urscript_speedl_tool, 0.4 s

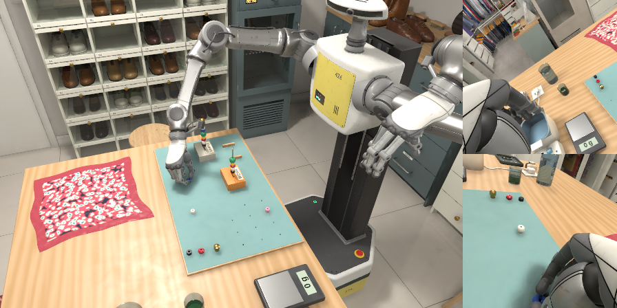R -154 869 943, 32 94 -12, -38 1 -93, 3, tips 17 36 123, 19 63 124, 7 47 79, -11 44 71. L 330 473 583, 0 100 0, 92 0 40, 104, tips 9 10 133, 25 -112 135, 6 -113 135, -11 -113 131. Base. Camera 888, 0 62 78, 100 1 0

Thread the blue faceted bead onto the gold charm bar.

speedl(in_tool([0.028, -0.006, -0.051, 0.00, 0.00, 0.02]), a=5) # right
rq_move(255) # right
set_thumb([0.000, 0.004, 0.001]) # right
set_index([0.000, -0.003, 0.000]) # right
set_middle([0.000, 0.000, -0.011]) # right
set_ring([0.000, 0.000, -0.006]) # right
speedl(in_tool([0.000, 0.000, 0.000, 0.00, 0.00, 0.00]), a=5) # left
rq_move(0) # left
set_thumb([0.000, 0.000, 0.000]) # left
set_index([0.000, 0.000, 0.000]) # left
set_middle([0.000, 0.000, 0.000]) # left
set_ring([0.000, 0.000, 0.000]) # left
set_base([0.000, 0.000, 0.000])
